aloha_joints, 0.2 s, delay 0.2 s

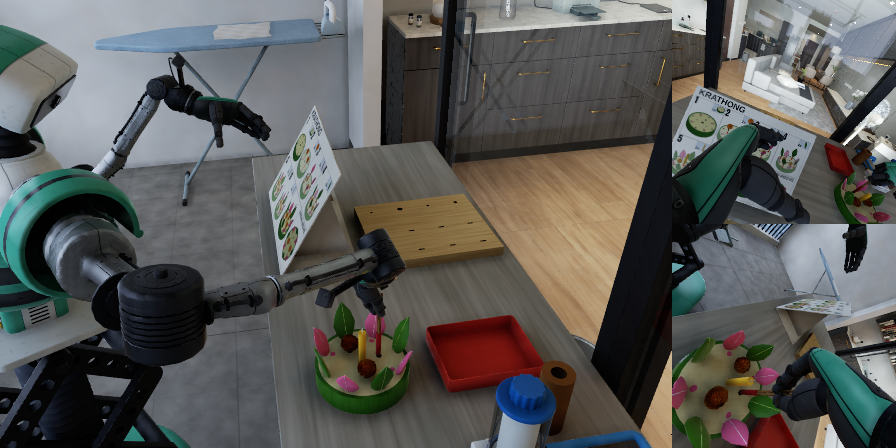R joints 46 102 -51 97 134 -57 -97, 429 -478 166, 31 -13 -94, 29 96 -4, 0, tips 15 37 125, 23 49 125, 6 56 126, -10 42 57, -21 41 52. L joints 44 21 -17 115 61 -77 59, 502 8 325, -12 -85 -51, -99 13 2, 96, tips 15 12 123, 21 -106 124, 4 -106 125, -13 -107 122, -28 -104 102. Torso joints 259. Base. Camera -167 -1032 867, 56 62 -54, 73 -68 -3
[0.760, 0.367, -0.291, 2.010, 1.069, -1.340, 1.032, 1.00, 0.015, 0.012, 0.123, 0.021, -0.106, 0.124, 0.004, -0.106, 0.125, -0.013, -0.107, 0.122, -0.028, -0.104, 0.102, 0.799, 1.780, -0.885, 1.689, 2.331, -0.995, -1.692, 0.00, 0.015, 0.037, 0.125, 0.023, 0.049, 0.125, 0.006, 0.056, 0.126, -0.010, 0.042, 0.057, -0.021, 0.041, 0.052, 0.259, 0.000, 0.000, 0.000]

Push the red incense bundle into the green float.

[0.760, 0.367, -0.291, 2.010, 1.068, -1.340, 1.032, 1.00, 0.015, 0.012, 0.123, 0.021, -0.106, 0.124, 0.004, -0.106, 0.125, -0.013, -0.107, 0.122, -0.028, -0.104, 0.102, 0.796, 1.779, -0.899, 1.692, 2.332, -0.973, -1.707, 0.00, 0.015, 0.045, 0.122, 0.023, 0.048, 0.124, 0.006, 0.049, 0.123, -0.010, 0.042, 0.058, -0.021, 0.041, 0.052, 0.259, 0.000, 0.000, -0.001]
